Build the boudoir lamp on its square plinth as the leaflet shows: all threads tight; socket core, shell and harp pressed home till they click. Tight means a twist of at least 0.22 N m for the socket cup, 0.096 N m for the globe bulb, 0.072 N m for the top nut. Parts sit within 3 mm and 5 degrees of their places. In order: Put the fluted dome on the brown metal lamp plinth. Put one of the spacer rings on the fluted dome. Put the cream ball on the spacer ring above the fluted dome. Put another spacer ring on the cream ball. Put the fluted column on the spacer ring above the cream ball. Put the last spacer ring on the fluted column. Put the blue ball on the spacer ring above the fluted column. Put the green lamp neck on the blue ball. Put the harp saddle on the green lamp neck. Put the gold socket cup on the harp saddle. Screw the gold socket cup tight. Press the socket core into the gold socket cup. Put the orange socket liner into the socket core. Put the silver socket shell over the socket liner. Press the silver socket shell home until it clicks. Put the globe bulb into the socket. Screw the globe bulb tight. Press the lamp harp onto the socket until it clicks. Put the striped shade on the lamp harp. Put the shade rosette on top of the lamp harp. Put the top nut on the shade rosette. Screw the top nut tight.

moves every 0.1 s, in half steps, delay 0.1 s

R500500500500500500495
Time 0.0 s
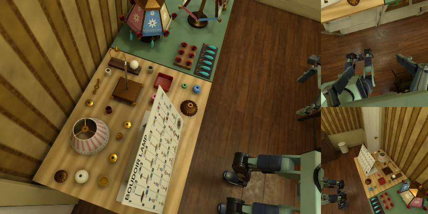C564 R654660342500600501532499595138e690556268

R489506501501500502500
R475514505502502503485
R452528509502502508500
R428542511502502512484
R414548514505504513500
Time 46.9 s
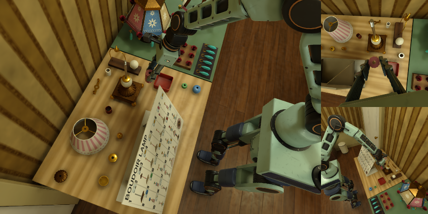C564 R509674375469595501501500600036e575549325

R461408508500516500500
R453408510500518500500
R448418509500518500500
R435432511499518498500e473516476
R429456512500518500500
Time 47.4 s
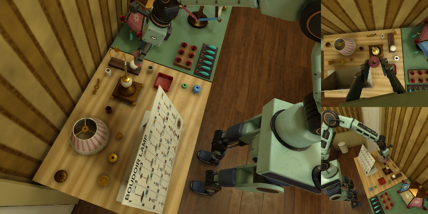C564 R496650377470595505517500598036e574548317

R435478511500514500500
R454496508501510502500
R478500506501506502500
R494500501
hold
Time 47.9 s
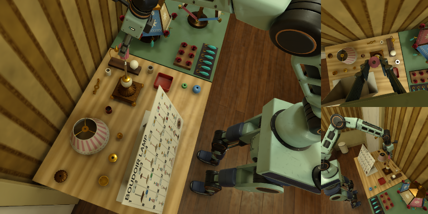C564 R485648379471595508526500597036e568554316

hold
R501518502
R499536503
R498542501
R500540500
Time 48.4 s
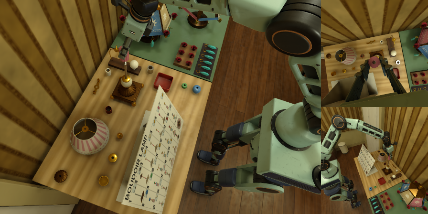C564 R485654379471595508526500597036e566555318

R501548502
R503564501
R503598501
R497600502
R495594503e471542514
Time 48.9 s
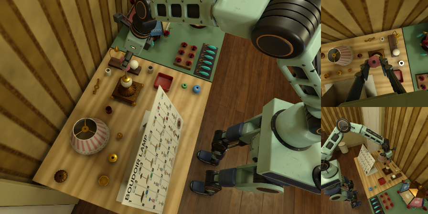C564 R486674379471595508526500597036e561562321

R497574502e476536511
R497552502501500502500
R497532502
R497514502
hold
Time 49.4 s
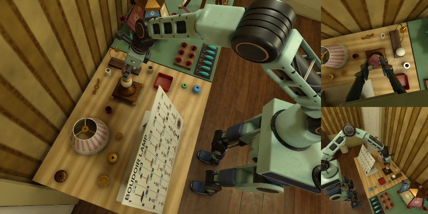C564 R486687379471595508525500597035e557568323

R497498502
hold
R500500500500500500500
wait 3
R500498500500500500511
hold
